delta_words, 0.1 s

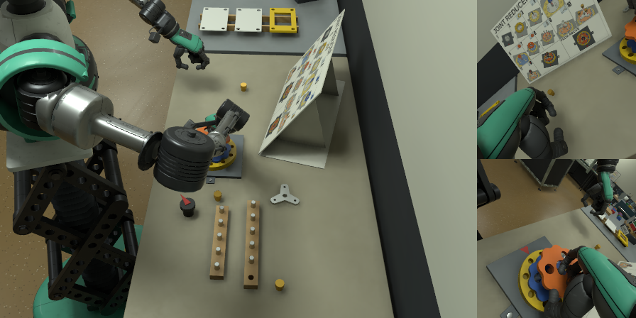R -64 985 1007, -2 100 -1, -31 0 95, 16, tips 17 25 107, 17 68 108, 6 45 63, -10 43 56, -22 42 51. L -144 951 1316, 1 100 0, -100 1 4, 11, tips 17 -28 106, 17 -66 108, 6 -44 74, -10 -40 66, -21 -39 59. Base. Camera 1051, 0 72 70, 100 0 0

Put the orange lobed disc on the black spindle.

R right 1 down 6 near 1 ccw 1 tipleft 1 close 15t500503499i501497499m500500500r500500500l501500500 L right 0t501500500i500500500m500500499r500500500l500500500 B500500500
